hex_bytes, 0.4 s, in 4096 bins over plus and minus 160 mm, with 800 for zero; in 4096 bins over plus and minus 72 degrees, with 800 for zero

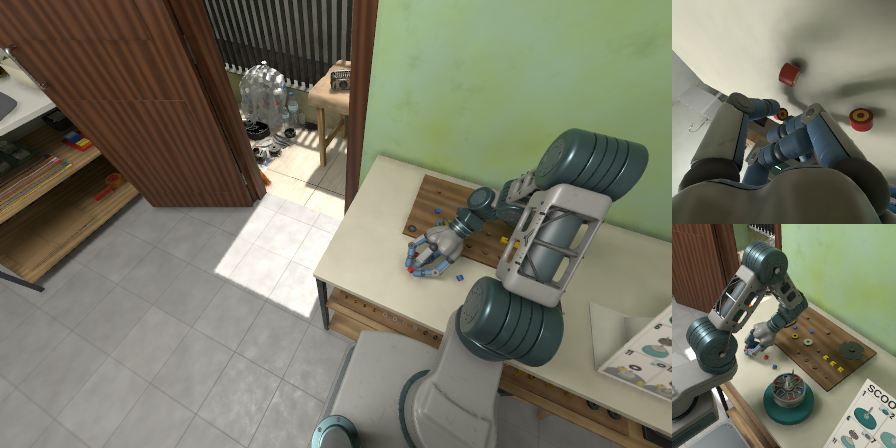R 237 712 320, -58 73 -36, 52 -1 -85, 13, tips 0 -21 157, -15 0 130, 0 11 158, 23 0 97. Base. Camera 1542, 0 83 56, 100 0 0

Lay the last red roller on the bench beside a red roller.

8508018637FF7F77FDFFF800800800800800800800800800800800800800800800
